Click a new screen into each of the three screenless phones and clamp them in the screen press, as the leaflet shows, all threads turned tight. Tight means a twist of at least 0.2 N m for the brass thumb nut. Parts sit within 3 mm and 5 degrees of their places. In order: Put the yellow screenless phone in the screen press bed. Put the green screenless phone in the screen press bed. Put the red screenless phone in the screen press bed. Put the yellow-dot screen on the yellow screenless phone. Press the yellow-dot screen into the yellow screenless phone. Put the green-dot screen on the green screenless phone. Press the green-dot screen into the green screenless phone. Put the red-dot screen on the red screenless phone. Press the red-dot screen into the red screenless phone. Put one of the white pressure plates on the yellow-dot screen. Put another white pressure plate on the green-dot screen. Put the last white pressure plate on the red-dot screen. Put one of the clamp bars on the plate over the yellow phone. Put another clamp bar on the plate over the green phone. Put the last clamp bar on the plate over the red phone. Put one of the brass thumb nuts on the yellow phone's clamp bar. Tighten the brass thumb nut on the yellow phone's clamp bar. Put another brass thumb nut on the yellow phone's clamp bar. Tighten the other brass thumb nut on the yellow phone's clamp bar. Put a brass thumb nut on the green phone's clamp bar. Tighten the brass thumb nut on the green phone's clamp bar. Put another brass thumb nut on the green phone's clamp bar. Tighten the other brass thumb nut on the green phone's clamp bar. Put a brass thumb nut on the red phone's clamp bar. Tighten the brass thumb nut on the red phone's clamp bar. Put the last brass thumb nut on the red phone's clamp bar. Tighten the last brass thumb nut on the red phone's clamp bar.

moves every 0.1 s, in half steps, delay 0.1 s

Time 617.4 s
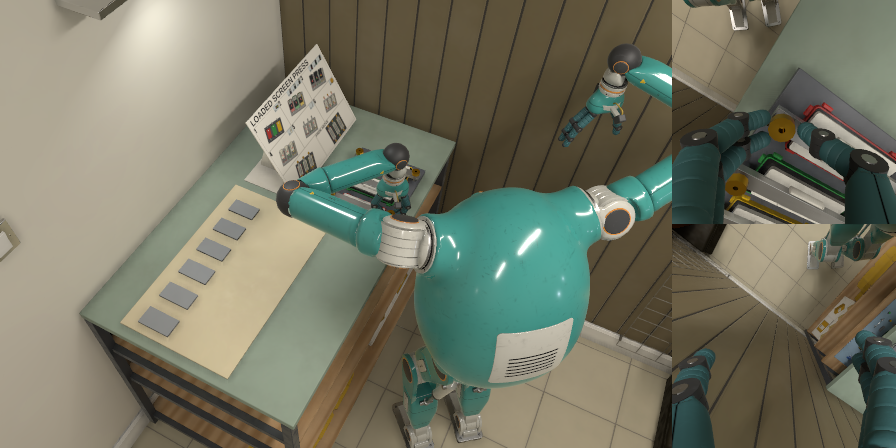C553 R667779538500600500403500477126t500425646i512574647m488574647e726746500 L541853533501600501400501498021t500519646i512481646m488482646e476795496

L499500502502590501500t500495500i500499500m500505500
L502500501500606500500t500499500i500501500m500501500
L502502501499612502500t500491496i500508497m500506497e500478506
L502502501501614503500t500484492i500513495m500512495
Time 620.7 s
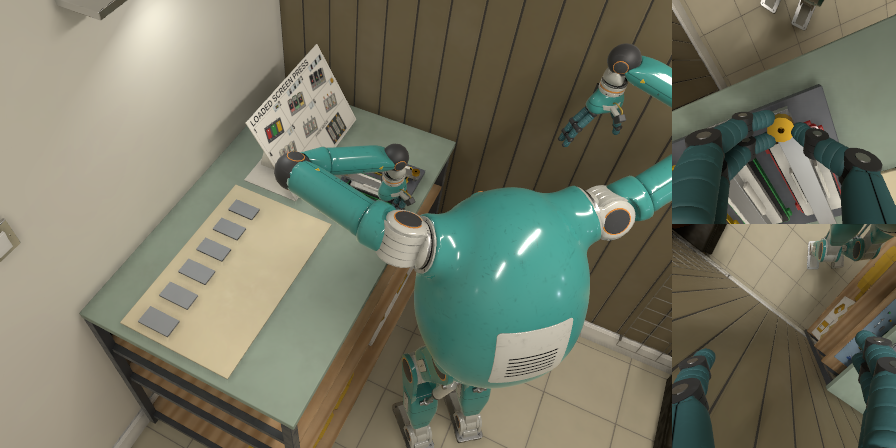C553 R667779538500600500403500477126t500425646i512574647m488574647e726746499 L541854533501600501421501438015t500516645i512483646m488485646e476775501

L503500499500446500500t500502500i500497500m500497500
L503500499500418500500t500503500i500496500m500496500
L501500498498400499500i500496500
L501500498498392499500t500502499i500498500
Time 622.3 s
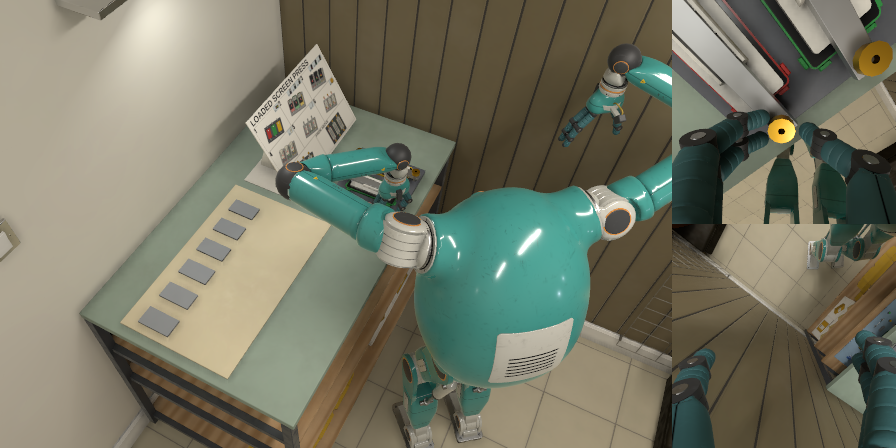C553 R668779538500600500403500477126t500425646i512574647m488574647e726746499 L542854533501600501585499553028t500523646i512478647m488478646e476785499

L497500501498386499500
L497500501500388500500e499510497
L497500501500386500500
L498498499500386500500
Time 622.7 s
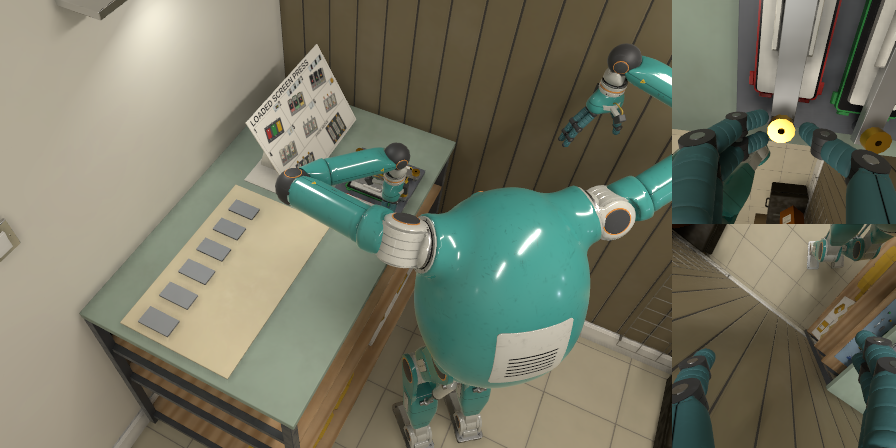C553 R667779538500600500403500477126t500425646i512574647m488574647e726746499 L542854534501600501516499599028t500523646i512478647m488478646e476788498

L498500499499386497500
L498500499499386497500
L498500499498388499500e501512496
L499500497500386500500
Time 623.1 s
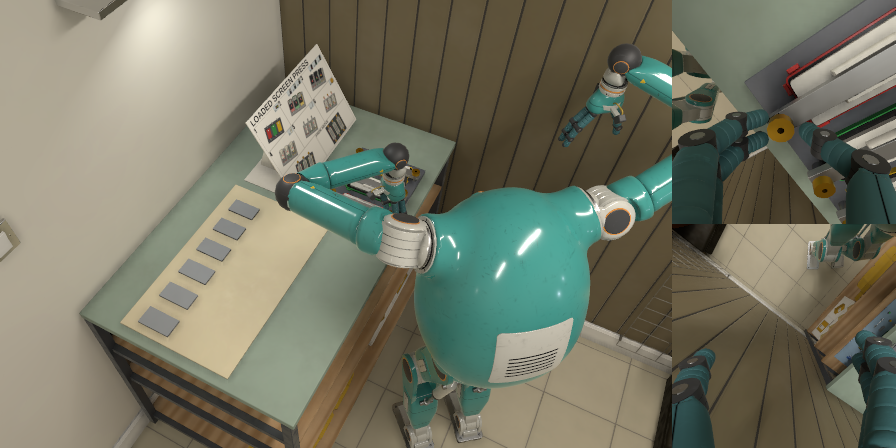C553 R667779538500600500403500477126t500425646i512574647m488574647e726746499 L541854534501600501435500576028t500523646i512478647m488478646e476792497

L499500497500386500500
L501502498498396499500
L500500500498414499500
L500500500500442500500
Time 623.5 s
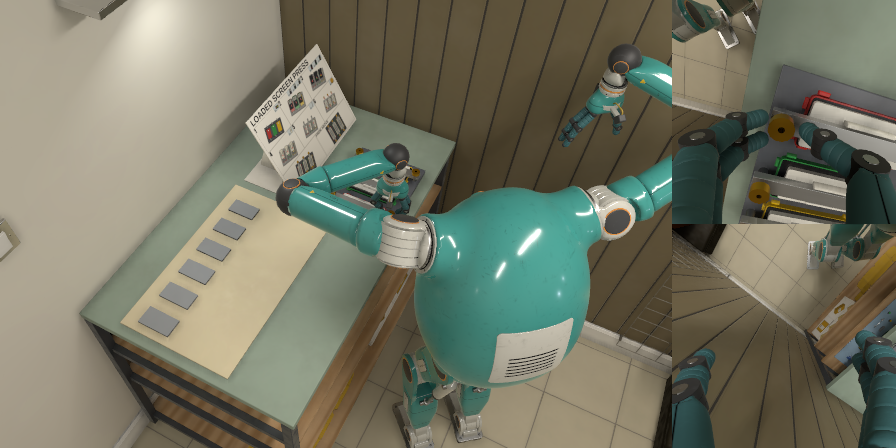C553 R667779538500600500403500477126t500425646i512574647m488574647e726746499 L541854533501600501400501507028t500523646i512478647m488478646e476796496

L500500500500472500500
hold
hold
L500500500500506500500t500496500i500504500m500503500
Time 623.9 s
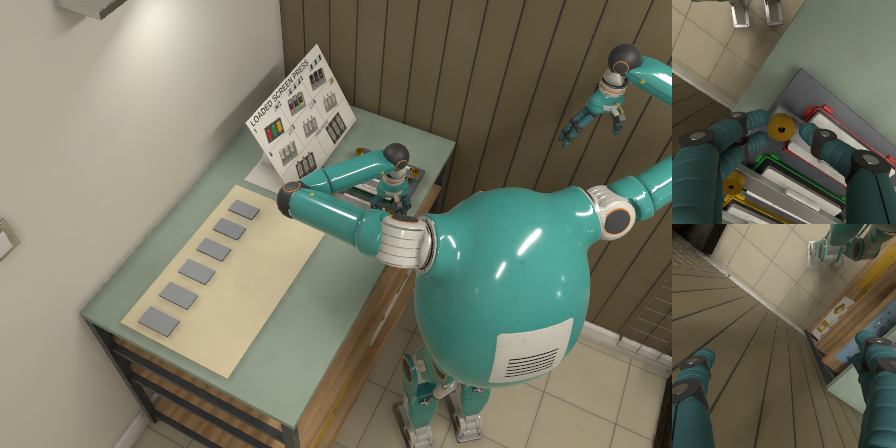C553 R667779538500600500403500477126t500425646i512574647m488574647e726746499 L541854533501600501401501487028t500523646i512478647m488478646e476797495

L500500500500516500500t500495500i500505500m500504500e497490501
L500500500500542500500t500495500i500505500m500504500
L500500500502568501500t500495500i500505500m500504500
L499500502502592501500t500495500i500499500m500504500
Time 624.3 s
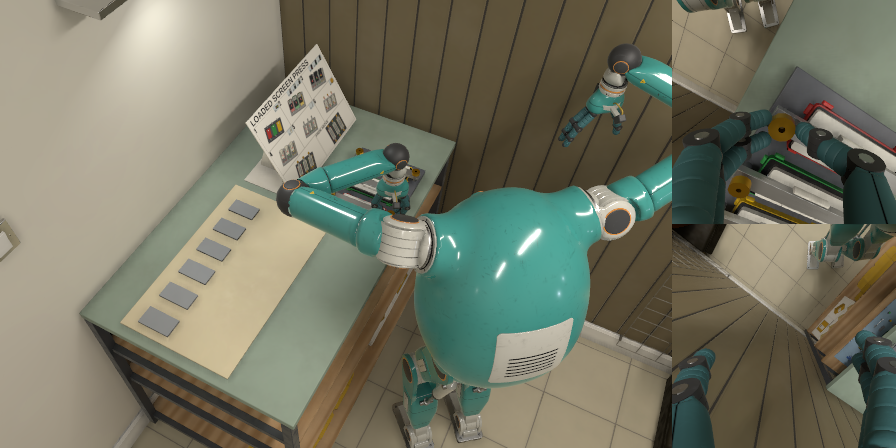C553 R668779538500600500403500477126t500425646i512574647m488574647e726746499 L541854533501600501400501510020t500518646i512482647m488482646e476794496

L501500503500606500500t500499499i500501499m500499500
L501500503499612502500t500491496i500508497m500506498
L502500501502614501500t500483492i500515495m500513495
L502500501502614501500t500477489i500519493m500518493e499478508
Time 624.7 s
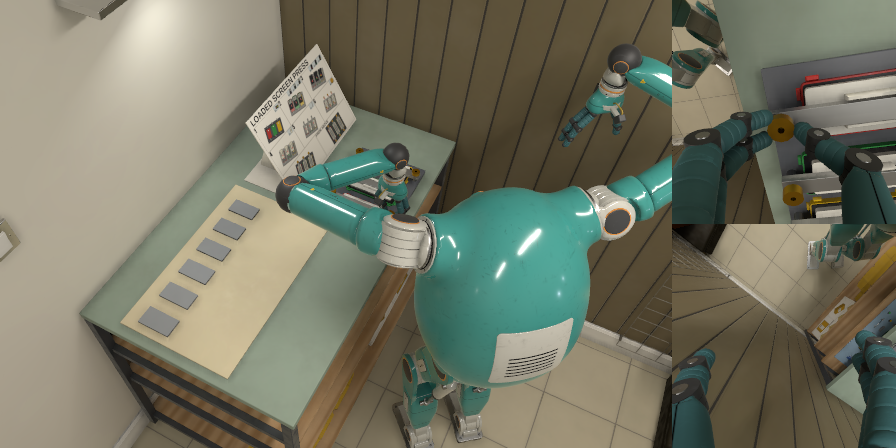C553 R667779538500600500403500477126t500425646i512574647m488574647e726746499 L541854534501600501437500578017t500516645i512483646m488483646e476791497

L502498501501614503500
L502498501499614502500
L503498499500614500500
L503498499502614501500
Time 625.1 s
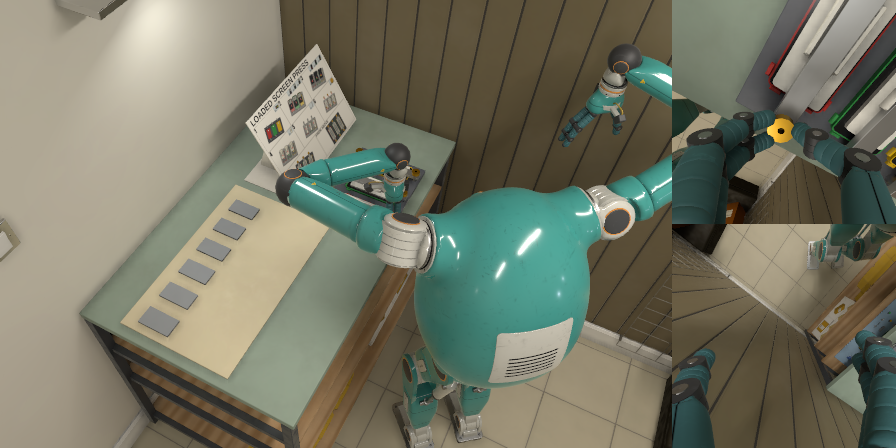C553 R668779538500600500403500477126t500425646i512574647m488574647e726746500 L542854534500600500517500599014t500515645i512484646m488484646e476787499

L503498499502614501500
L501498498502614501500e501480504
L501500498500614500500
L501500498500614500500
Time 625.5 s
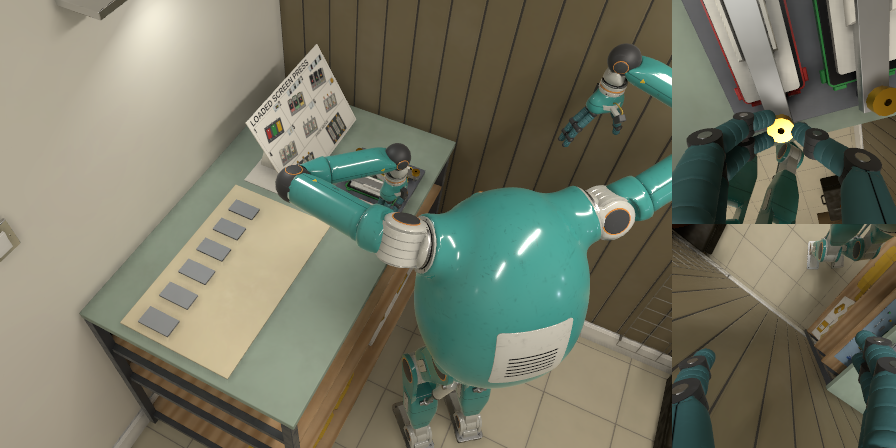C553 R667779538500600500403500477126t500425646i512574647m488574647e726746500 L542854533501600501586499551014t500515645i512484646m488484646e476784500

L501498498502612501500
L499498497502614501500
L499500497500614500500e501482503
L499500497500612500500
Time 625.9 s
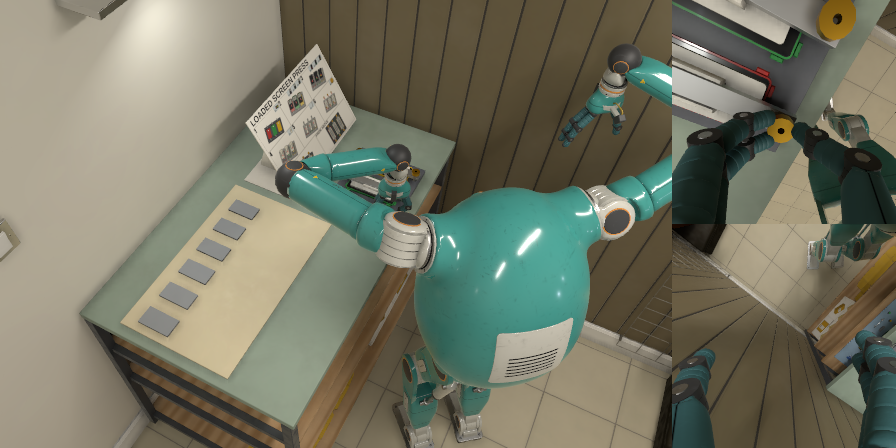C553 R667779538500600500403500477126t500425646i512574647m488574647e726746500 L542854533501600501595500469014t500515645i512484646m488484646e476781500

L498498499502612501500
L498500499502614501500
L498500499502614501500
L498498499499614502500
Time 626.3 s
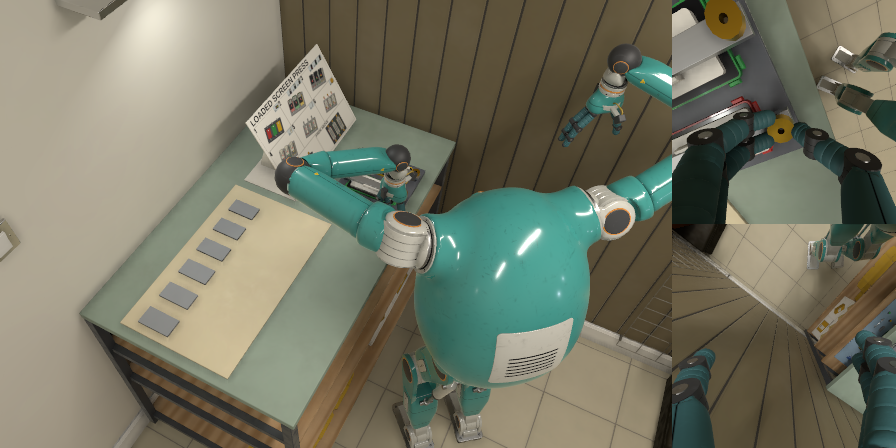C553 R667779538500600500403500477126t500425646i512574647m488574647e726746499 L542854532501600501540501408014t500515645i512484646m488484646e476779500

L497500501499614502500e502482505
L497500501500612500500
L497498501500610500500
L499500502502596501500
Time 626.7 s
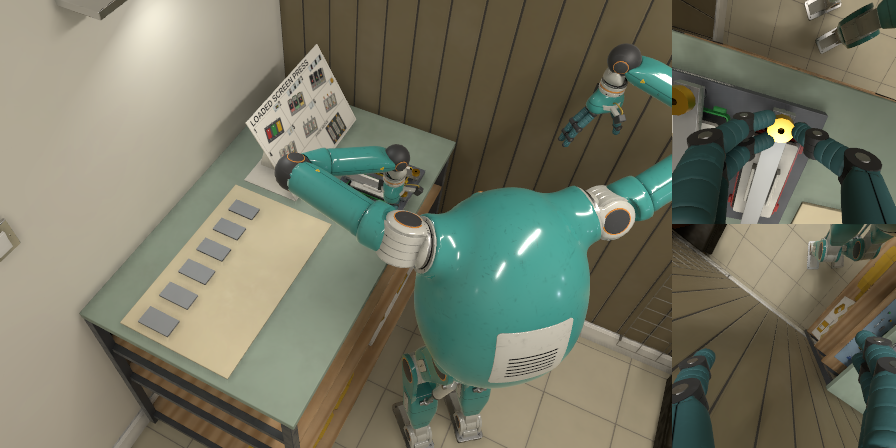C553 R668779538500600500403500477126t500425646i512574647m488574647e726746500 L541854533501600501458501409014t500515645i512484646m488484646e476776501

L500500500502576501500
L500498500500544500500
hold
hold
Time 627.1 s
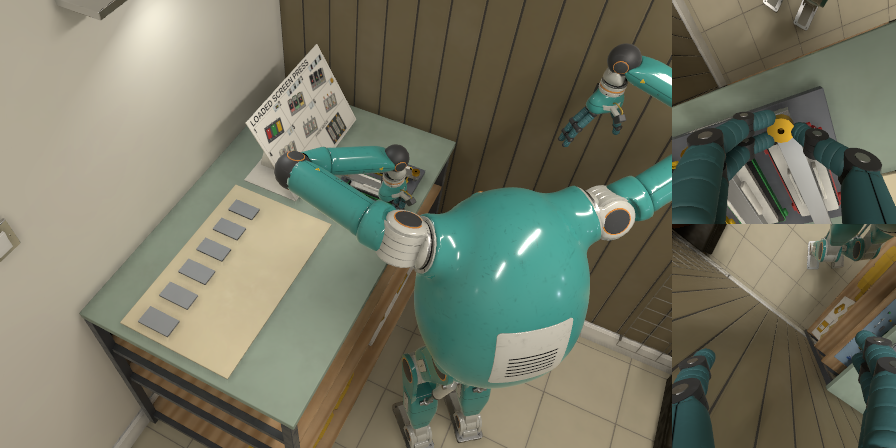C553 R667779538500600500403500477126t500425646i512574647m488574647e726746500 L541854533501600501422501438014t500515645i512484646m488484646e476775501

L500500500500500500500
hold
Lt500484492i500513495m500512495
L500500500500496500500t500494498i500505499m500504499
L500500500500488500500t500501500i500499500m500499500
L501500498500462500500t500502500i500498500m500498500
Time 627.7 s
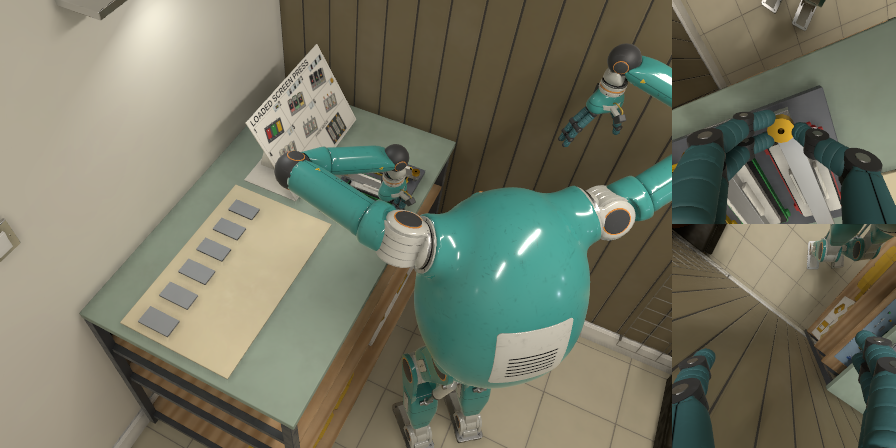C553 R667779538500600500403500477126t500425646i512574647m488574647e726746499 L541854533501600501423501436016t500516645i512484646m488483646e476775501

L503500499500434500500t500503500i500497500m500497500e502500501
L502500501498410499500t500503500i500496500m500497500
L502500501498394499500t500503500
L501502498498386499500m500499500
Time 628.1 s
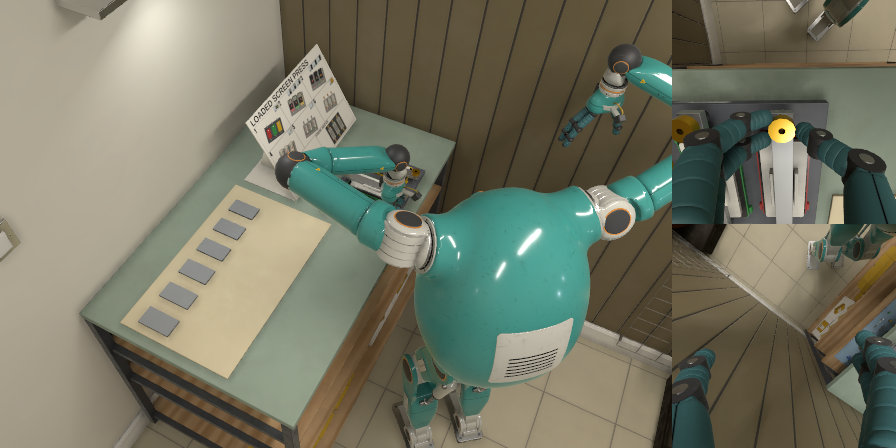C553 R668779538500600500403500477126t500425646i512574647m488574647e726746499 L542854533501600501467501406023t500520645i512480647m488480646e476777501

L502498501500386500500t500502500
L502498501500388500500m500499500
L502500501500388500500e500508500
L501500503501386498500t500501500i500499500
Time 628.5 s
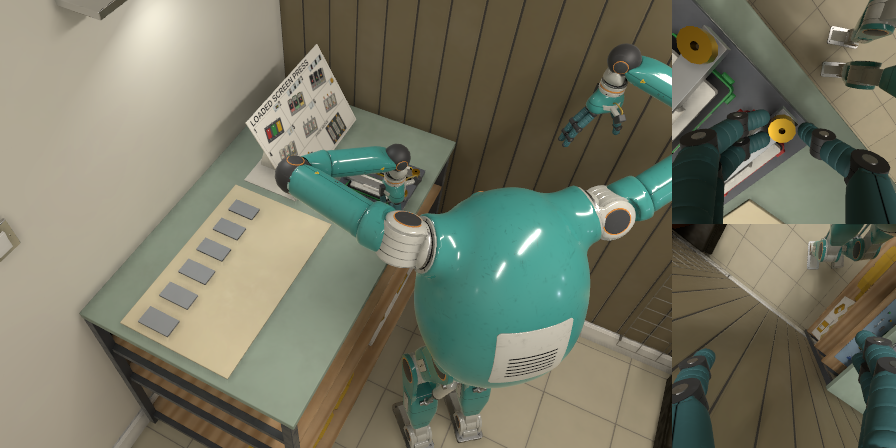C553 R667779538500600500403500477126t500425646i512574647m488574647e726746499 L542854533501600501549500413026t500522645i512479647m488479646e476779500

L501500503501386498500
L502500501498386499500
L501500503498386499500
L501500503500386500500e500510500
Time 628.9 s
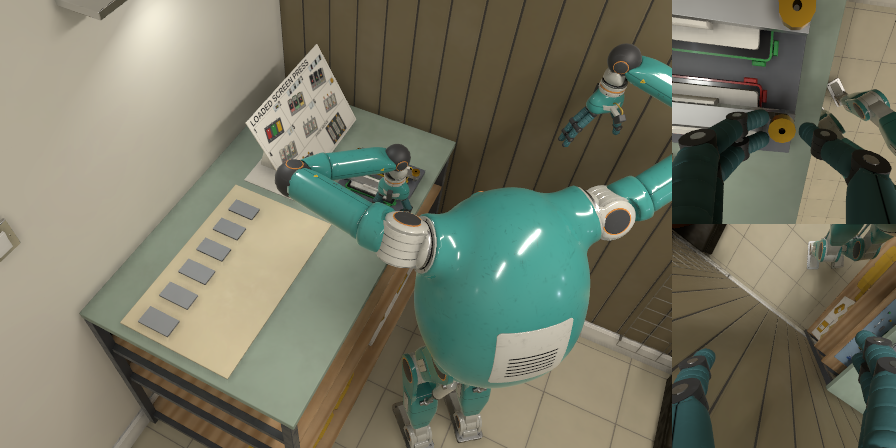C553 R667779538500600500403500477126t500425646i512574647m488574647e726746499 L542854533501600501598499481028t500523645i512478647m488478646e476783500

L499500502500386500500
L499500502500388500500
L499500502498388499500
L497500501499386497500
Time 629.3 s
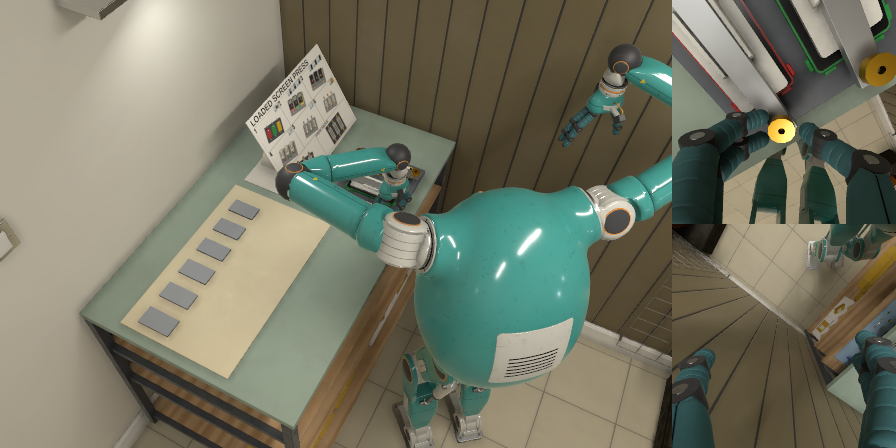C553 R667779538500600500403500477126t500425646i512574647m488574647e726746499 L542854534500600501579499561028t500523645i512478647m488478646e476786499

L497500501501386498500e498510495
L497500501500386500500
L497500501498386499500
L498500499498386499500
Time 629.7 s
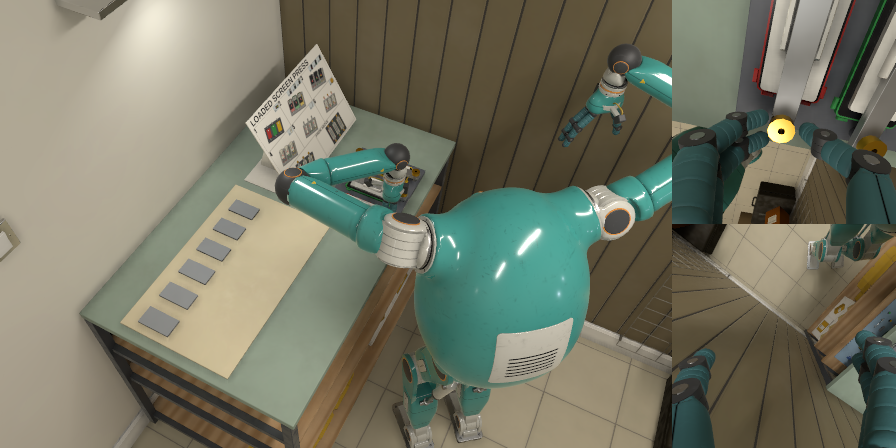C553 R667779538500600500403500477126t500425646i512574647m488574647e726746500 L542854534501600501506499600028t500523645i512478647m488478646e476789498

L498500499500388500500
L498500499500388500500e499512496
L499500497499386497500
L499500497499386497500
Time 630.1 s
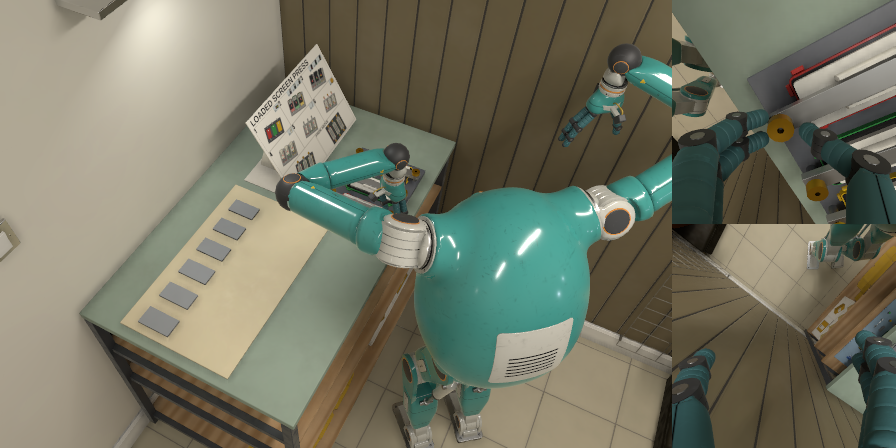C553 R667779538500600500403500477126t500425646i512574647m488574647e726746499 L541854534501600501429500570028t500523645i512478647m488478646e476792497

L499500497498390499500
L500500500500404500500
L500500500500424500500
L500500500500458500500
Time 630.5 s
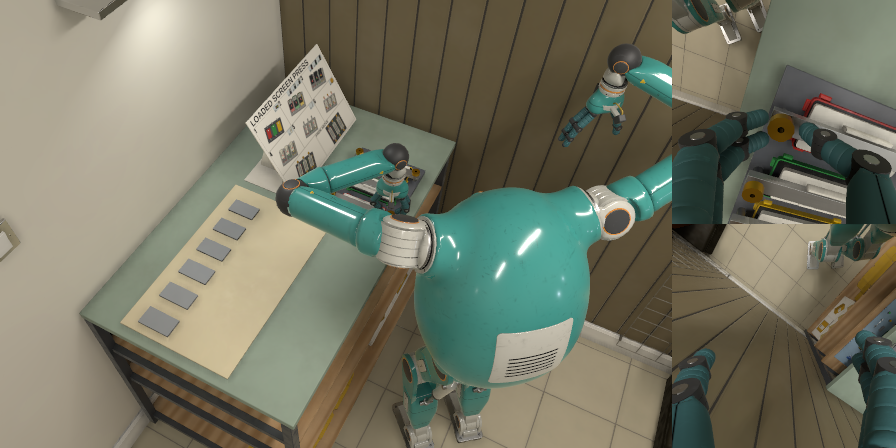C553 R667779538500600500403500477126t500425646i512574647m488574647e726746500 L541854533501600501400501501028t500523645i512478647m488478646e476796495

L500500500500486500500
hold
hold
L500500500500506500500t500495500i500505500m500504500
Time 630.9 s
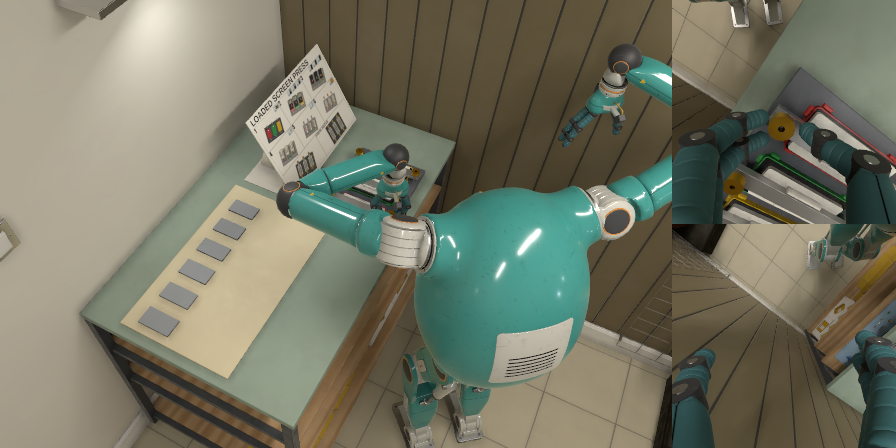C553 R667779538500600500403500477126t500425646i512574647m488574647e726746500 L541854533501600501401501489028t500523645i512478647m488478646e476796495

L500500500500516500500e499490502
L500500500500540500500i500505500m500504500
L500500500500568500500t500495500i500505500m500504500
L499502502499588502500t500495500i500500499m500504500
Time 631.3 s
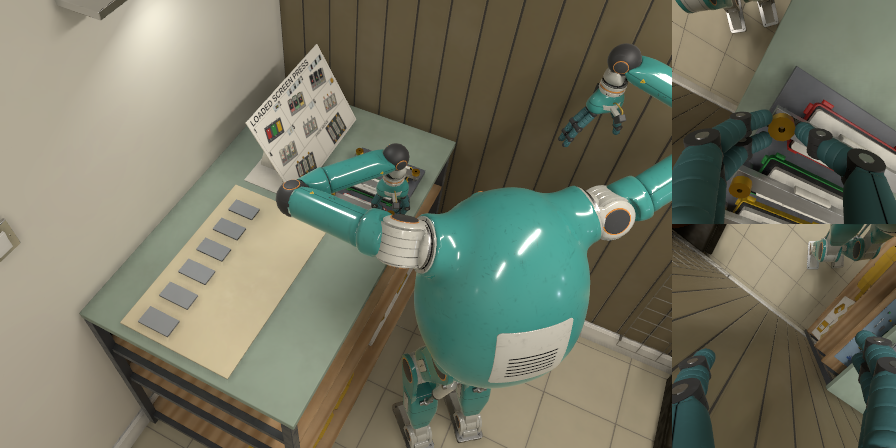C553 R668779538500600500403500477126t500425646i512574647m488574647e726746499 L541854533501600501401501511019t500518645i512482647m488482646e476794496

L499500502501600503500t500496498i500504498m500503499
L501500503502606501500t500488494i500511496m500509496
L502502501500606500500t500480490i500518493m500516493
L502500501500604500500t500481491i500516494e499478508
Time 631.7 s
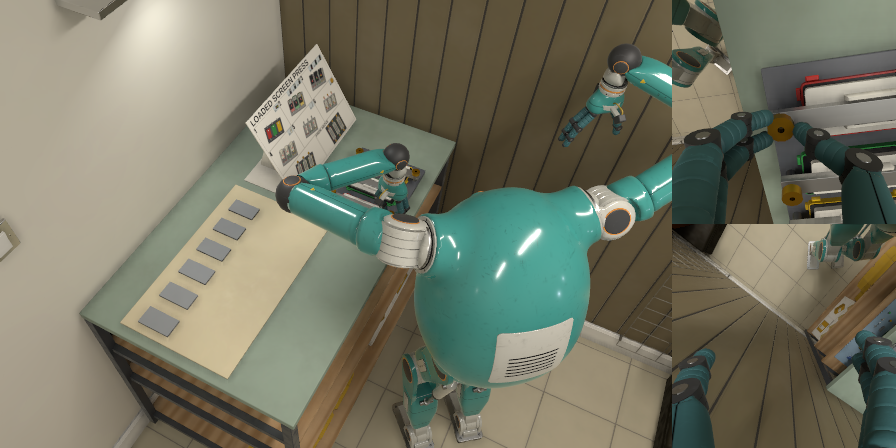C553 R668779538500600500403500477126t500425646i512574647m488574647e726746499 L541854534501600501435500576016t500516645i512483646m488483646e476791497

L502500501502606501500t500480490i500517493m500516493
L502500501502606501500m500516494
L502498501501606503500
L502498501501606503500
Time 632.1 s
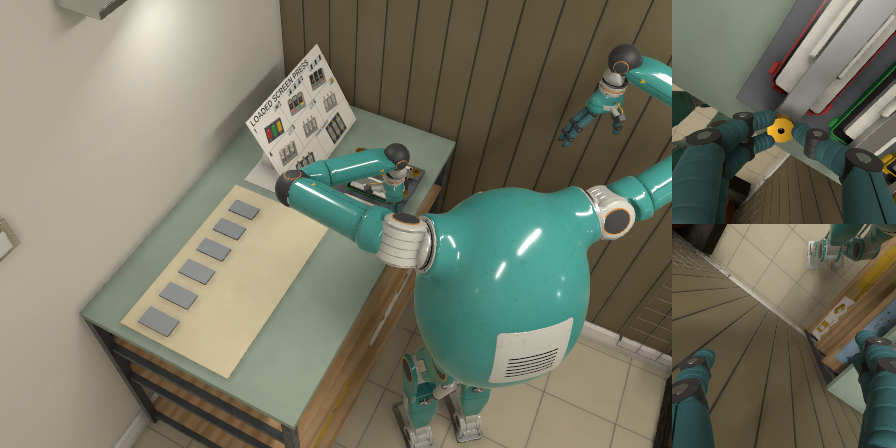C553 R668779538500600500403500477126t500425646i512574647m488574647e726746500 L542854534501600501508499600014t500516644i512484646m488484645e476788498

L501500498502606501500
L501500498500606500500
L501500498500606500500e501480504
L501500498502606501500
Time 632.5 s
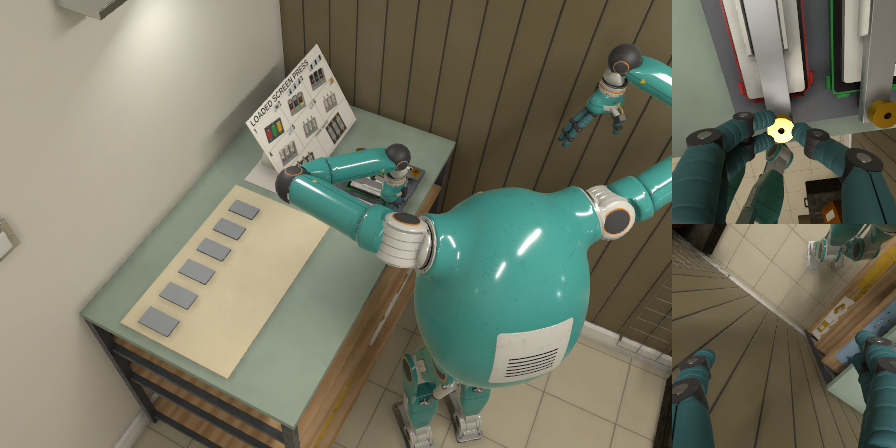C553 R668779538500600500403500477126t500425646i512574647m488574647e726746500 L542854533501600501577499564014t500516644i512484646m488484645e476785499

L501500498502606501500
L500500500500606500500
L498500499500604500500
L498500499502588501500
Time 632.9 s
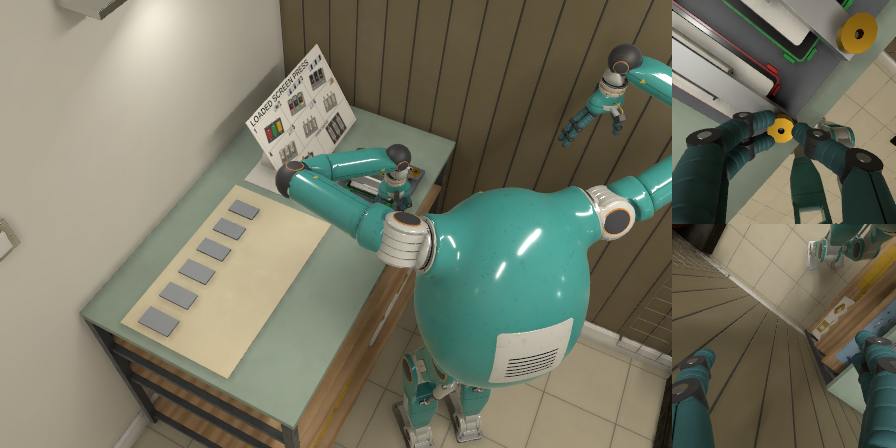C553 R667779538500600500403500477126t500425646i512574647m488574647e726746500 L542854533501600501599499490014t500516644i512484646m488484645e476782500

L500500500502572501500
L500500500500566500500
L500500500500562500500
L500500500500552500500e501486503
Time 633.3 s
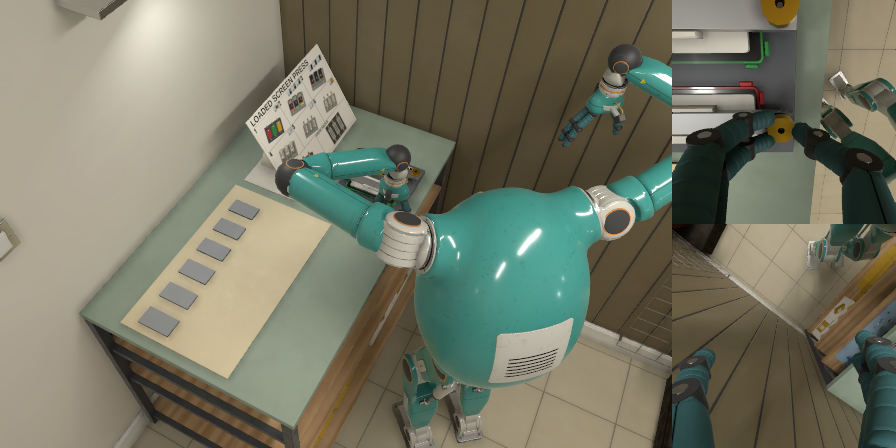C553 R667779538500600500403500477126t500425646i512574647m488574647e726746500 L542854533501600501580500440015t500516644i512484646m488485645e476781500

L499500502500542500500
L501500503500528500500
L505498504501516498500i500519493m500511495
L505498504501514498500
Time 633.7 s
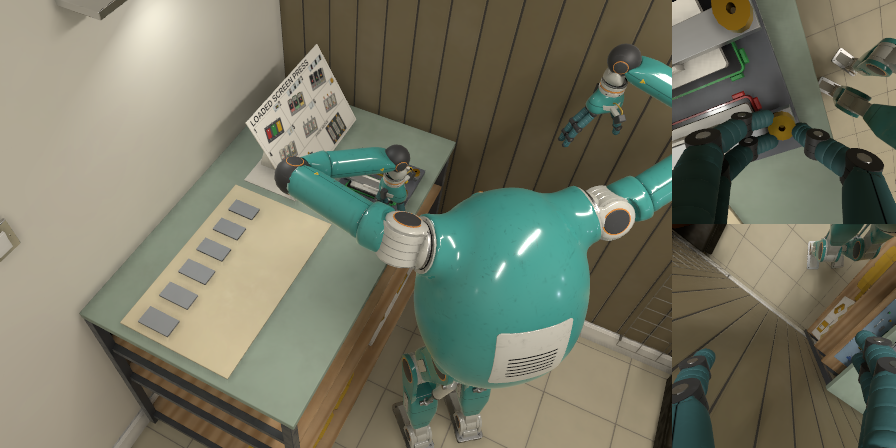C553 R667779538500600500403500477126t500425646i512574647m488574647e726746499 L541854532500600500561500421014t500516644i512483646m488488645e476779500

L505498504503512499500
L506498502502512501500
L506500502500514500500
L505500504500522500500
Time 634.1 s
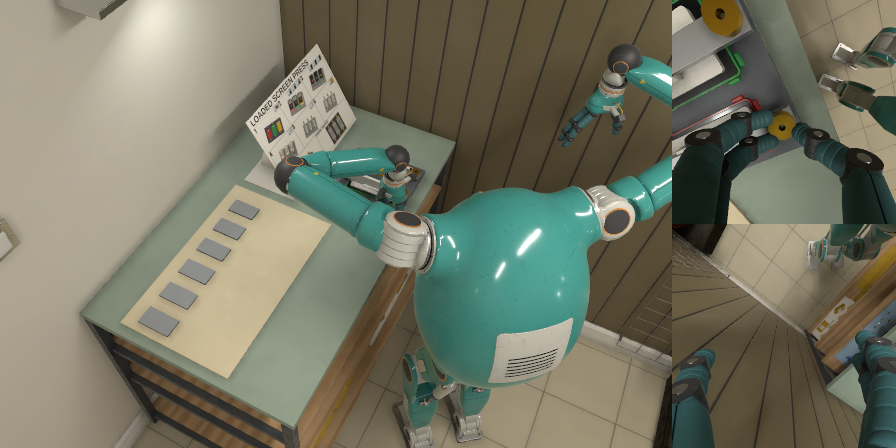C553 R667779538500600500403500477126t500425646i512574647m488574647e726746499 L541854532500600501554501416014t500516644i512482646m488488645e476779500

L505498504501530498500
L508498503501526498500i500521492m500509497
L506500502500518500500
L506500502500514500500
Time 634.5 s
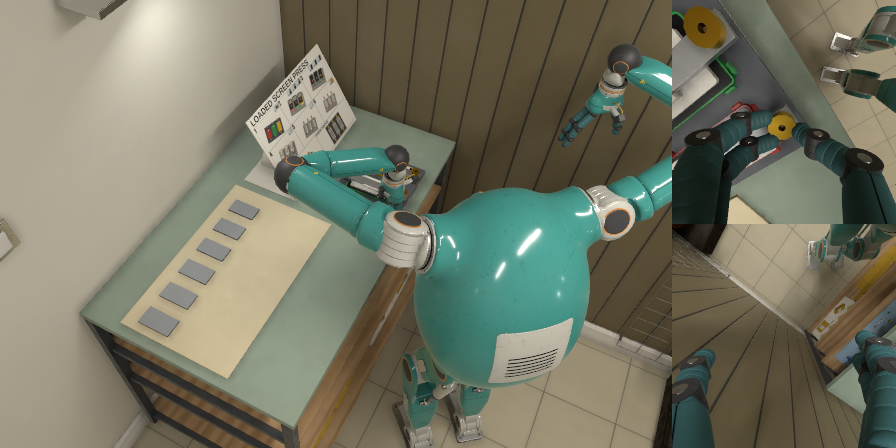C553 R667779538500600500403500477126t500425646i512574647m488574647e726746499 L541854532500600501539501408014t500516644i512482647m488488645e476778500

L506498502500512500500
L504500501501512498500
L504500501501516498500
L504500501500524500500
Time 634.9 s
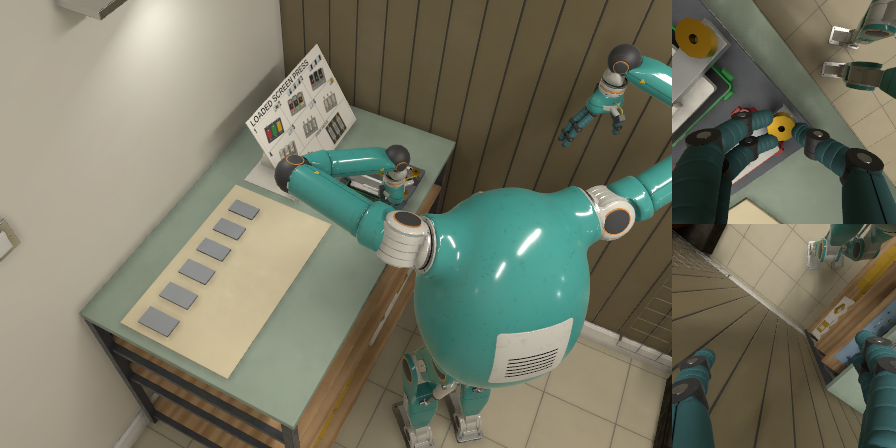C553 R667779538500600500403500477126t500425646i512574647m488574647e726746499 L541854532501600501530501405014t500516644i512482647m488488645e476778500

L504500501500530500500
L504500501500524500500
L506500502500518500500
L506500502500514500500
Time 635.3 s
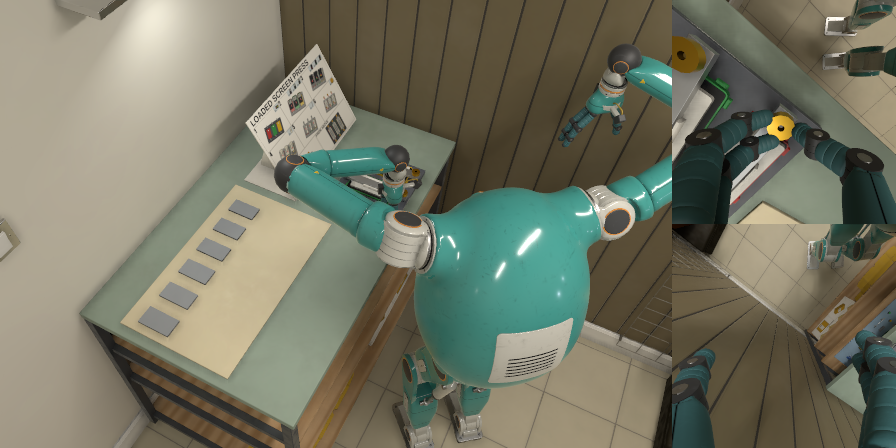C553 R667779538500600500403500477126t500425646i512574647m488574647e726746499 L541854532500600501514501401013t500516644i512482647m488489645e476778500

L506500502501514498500
L506498502501514498500i500521491m500506497
L508498501501514498500
L508500501500522500500
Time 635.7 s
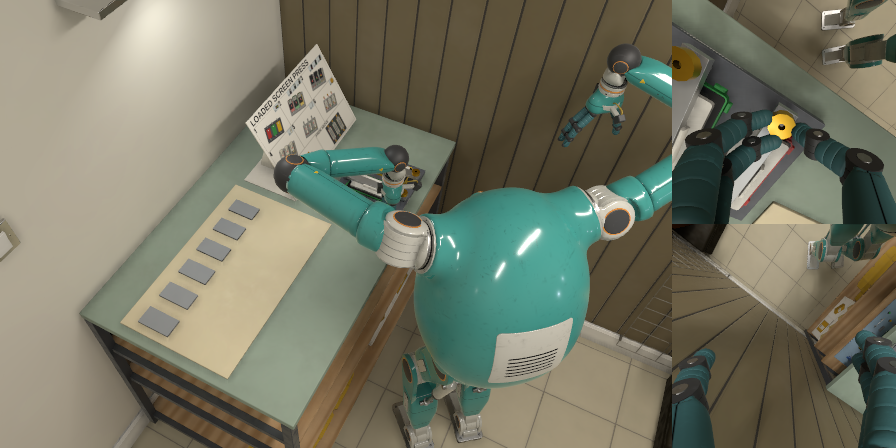C553 R667779538500600500403500477126t500425646i512574647m488574647e726746499 L541854532500600501504501400012t500515644i512482647m488491644e476777500

L508498501500530500500
L508498501498534499500i500522490m500503498
L509498499499536497500t500480491i500524490m500503499
L509498499501538498500
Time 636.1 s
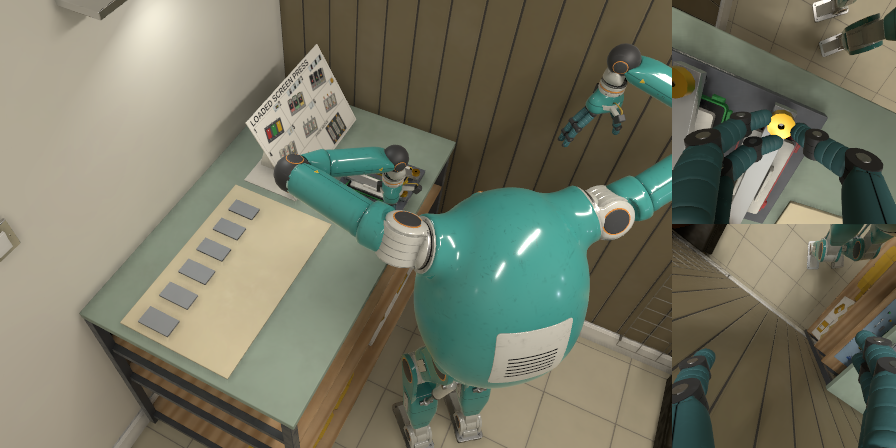C553 R667779538500600500403500477126t500425646i512574647m488574647e726746499 L540854533500600501482501402011t500514644i512481647m488493643e476777500

L509498499501536498500
L511498500500528500500i500526489m500501500
L502500501500498500500m500499500
hold
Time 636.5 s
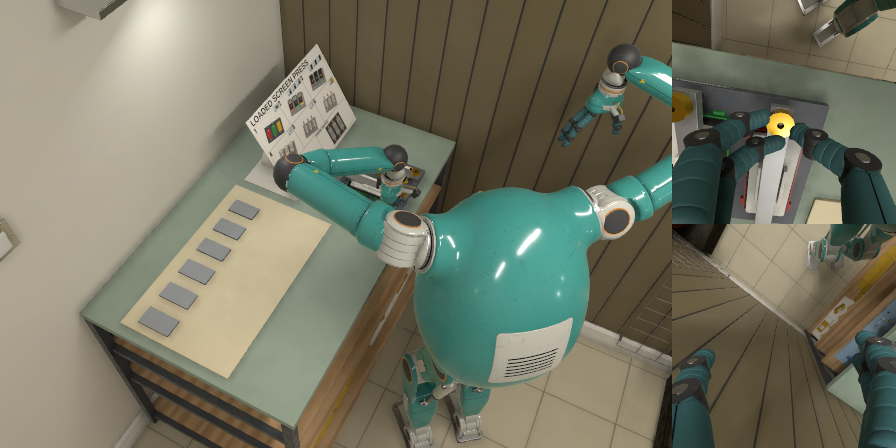C553 R667779538500600500403500477126t500425646i512574647m488574647e726746499 L540854533500600501464501407010t500514644i512480647m488494643e476777500

L503500499
L503500499500502500500
hold
hold
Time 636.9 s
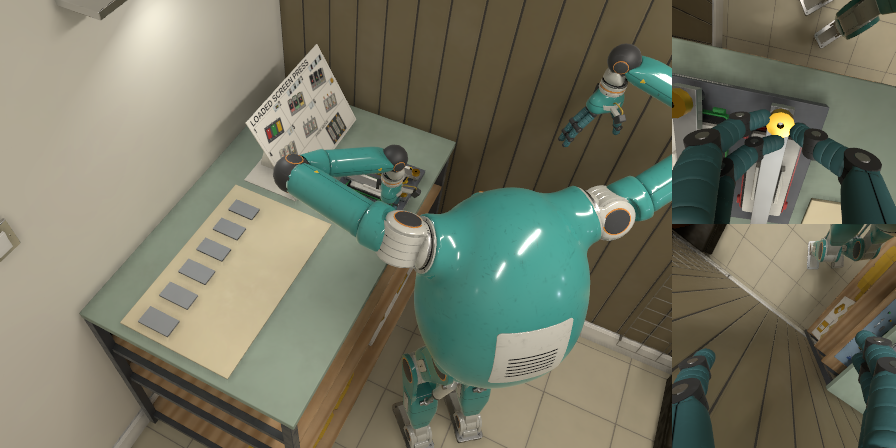C553 R667779538500600500403500477126t500425646i512574647m488574647e726746499 L540854533500600502468502405010t500514644i512480647m488493643e475777500

L502500501500508500500i500527488
L502500501500516500500
L502500501500520500500
L504500501500522500500i500528487m500499501
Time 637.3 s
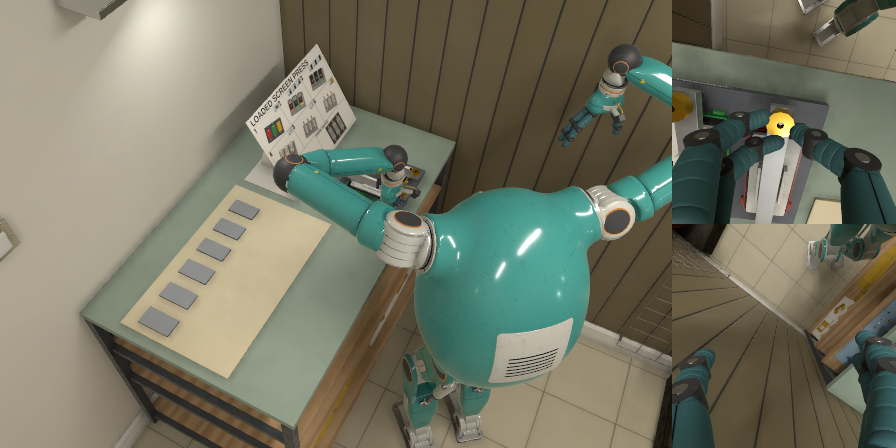C553 R667779538500600500403500477126t500425646i512574647m488574647e726746499 L540854533500600502462502408010t500514644i512480647m488494643e475776499

L500500500500500500500
hold
hold
hold
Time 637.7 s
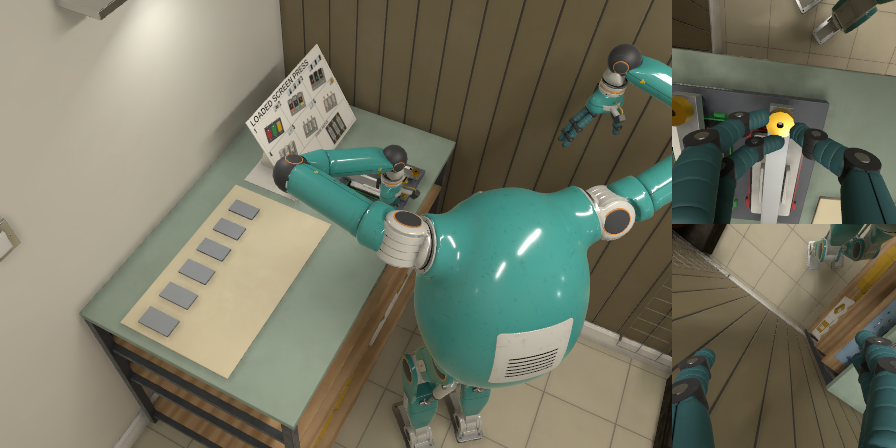C553 R667779538500600500403500477126t500425646i512574647m488574647e726746499 L540854533501600502461502408010t500514644i512480647m488493644e475777499

hold
Lt500483492i500526489m500498501
Lt500492497i500512496m500499500
Lt500501500i500500501
L500502500t500502500i500499500m500498500
Lt500503500i500498500m500496500
Lt500503500i500497500m500495501
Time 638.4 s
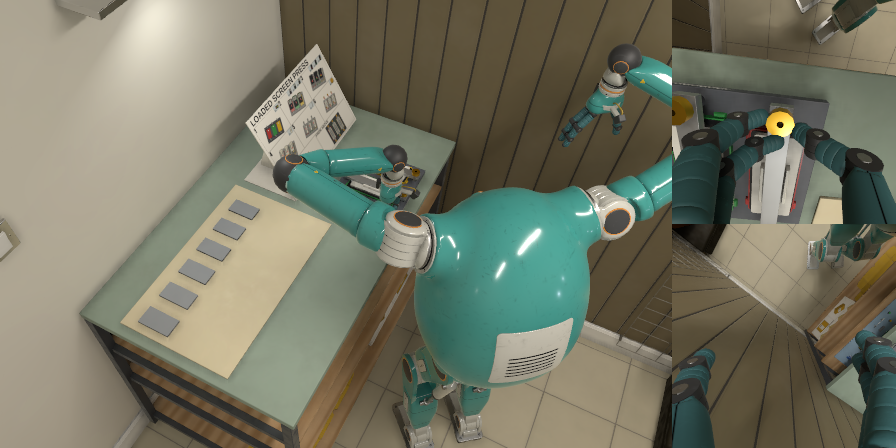C553 R667779538500600500403500477126t500425646i512574647m488574647e726746499 L540854533501600502460502408014t500516644i512477648m488493643e475777499

Lt500510500i500491499m500482502
Lt500518501i500484499m500470502
Lt500525501i500478499m500459500
Lt500521501m500474501
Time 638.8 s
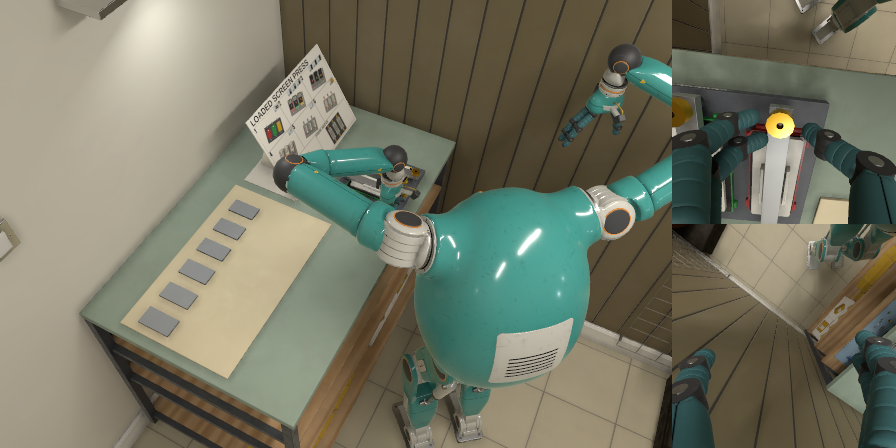C553 R668779538500600500403500477126t500425646i512574647m488574647e726746499 L540855533501600502460502408053t500534645i512463647m488465646e475777499

Li500491499m500489500
Li500498500
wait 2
L500498500
L500482500
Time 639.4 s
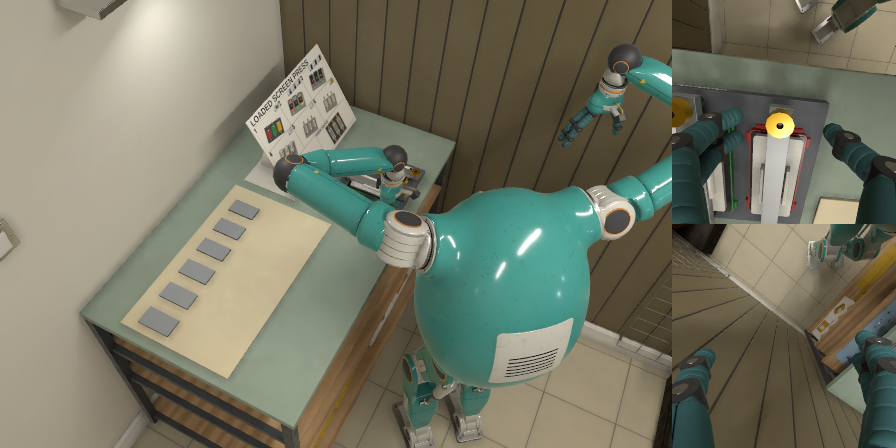C553 R667779538500600500403500477126t500425646i512574647m488574647e726746499 L540854533501600502460502408075t500546646i512454647m488454646e475777499

L500458500
L507436505
L516420508
L532418518
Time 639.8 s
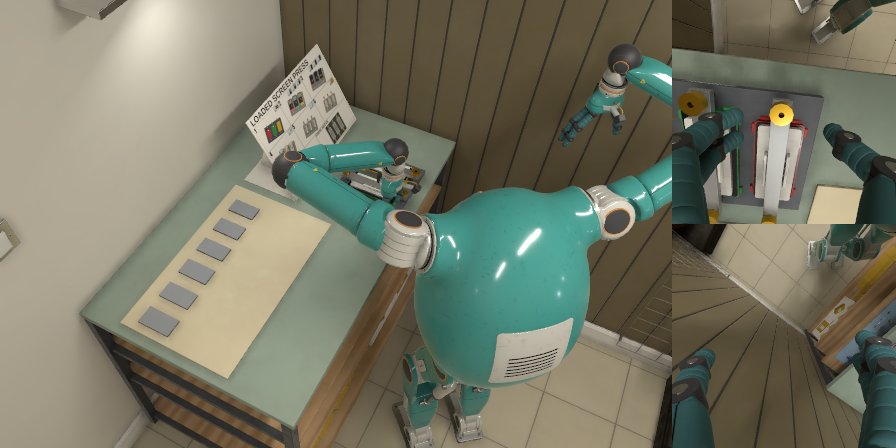C553 R667779538500600500403500477126t500425646i512574647m488574647e726746499 L541844534501600502460502408075t500546646i512455647m488454646e476770500

L550422528
L561434532
L563446532
L557456531e553474542
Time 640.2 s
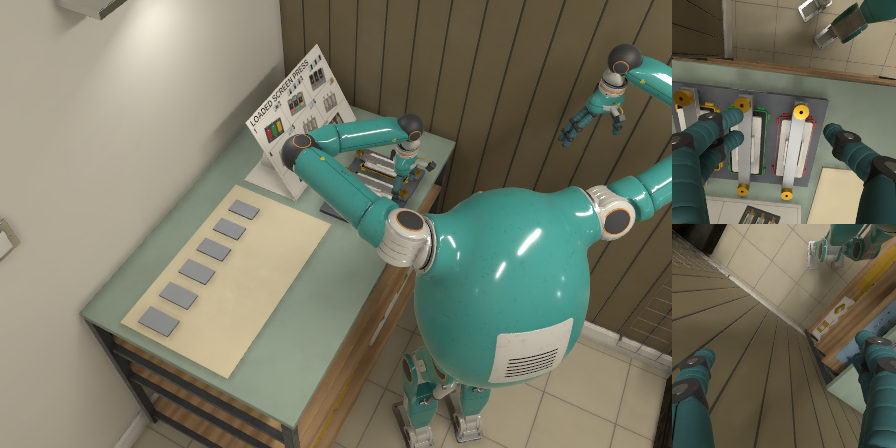C553 R668779538500600500403500477126t500425646i512574647m488574647e726746499 L552828539501600502460502408075t500546646i512455647m488454646e485764509

L550462528
L539472522
L532478518
L520488509
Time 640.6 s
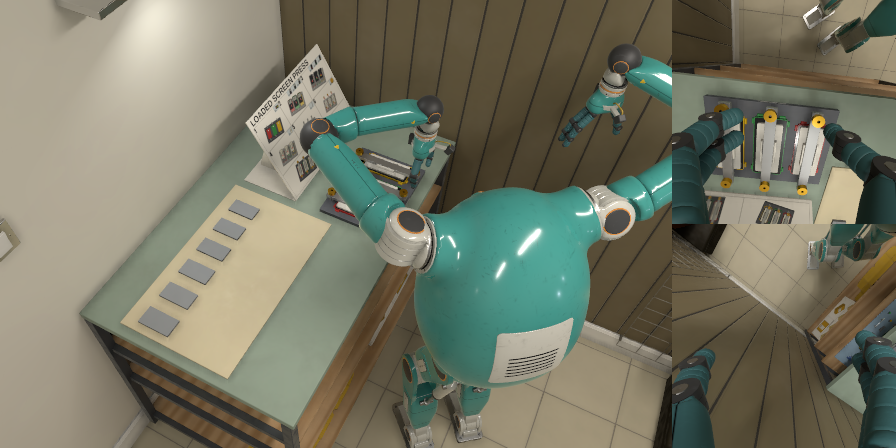C553 R668779538500600500403500477126t500425646i512574647m488574647e726746499 L562820545501600502460502408075t500546646i512455647m488454646e494760515

L507496505
hold
L498500499
hold
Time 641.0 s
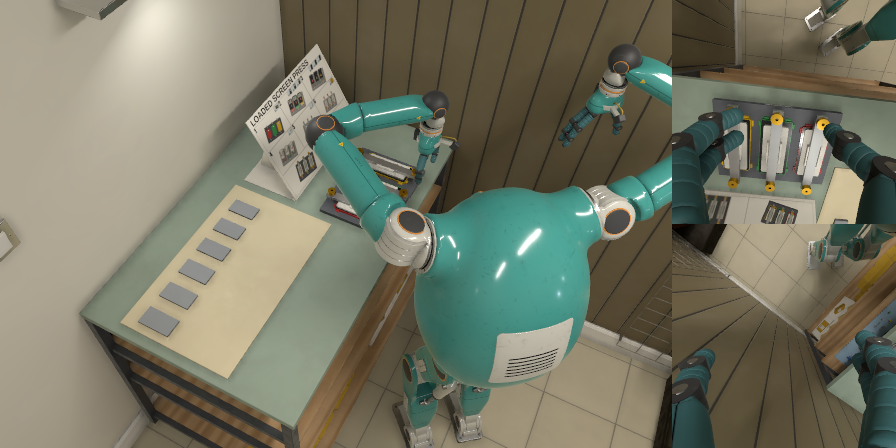C553 R667779538500600500403500477126t500425646i512574647m488574647e726746499 L564819546501600502460502408075t500546646i512455647m488454646e495759516

hold
L500500500
hold
hold
